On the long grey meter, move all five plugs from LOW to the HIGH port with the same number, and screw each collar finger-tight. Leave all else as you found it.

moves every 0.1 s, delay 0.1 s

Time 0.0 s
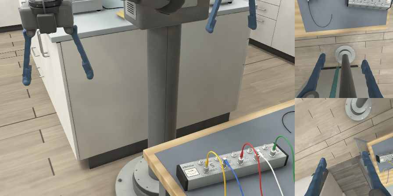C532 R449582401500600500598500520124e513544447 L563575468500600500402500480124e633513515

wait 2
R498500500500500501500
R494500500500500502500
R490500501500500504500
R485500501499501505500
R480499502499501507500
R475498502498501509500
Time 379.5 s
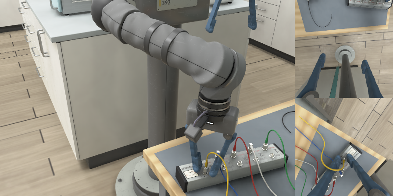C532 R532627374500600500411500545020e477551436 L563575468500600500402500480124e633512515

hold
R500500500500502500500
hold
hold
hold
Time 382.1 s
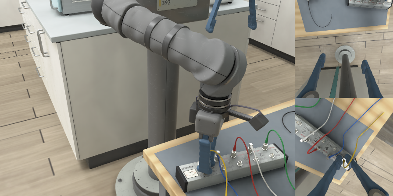C532 R532626375500600500459500409010e477548436 L563575468500600500402500480124e633512515

R494499519500498500500
R494502517
hold
R498502506
hold
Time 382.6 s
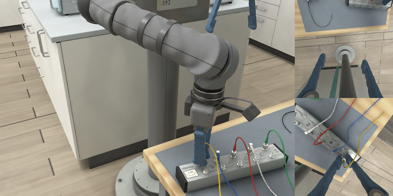C532 R530625381500600500460500408010e469546435 L563575468500600500402500480124e633512515

hold
hold
R500502500
R500503500
R501504500
R501505500
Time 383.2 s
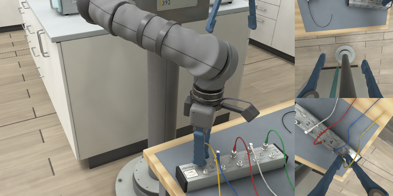C532 R530626381500600500460500408010e469546435 L563575468500600500402500480124e633512515

hold
R500504500
R500502500499504500500
R500501499500511500500
R500501499500527500500
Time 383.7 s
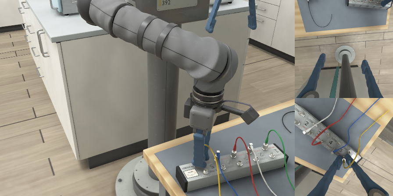C532 R530627381500600500457500410010e469547435 L563575468500600500402500480124e633512515

R500501499500543500500
R500501499500557500500
R500501499500566500500
R500501499500569500500
R500501499500569500500
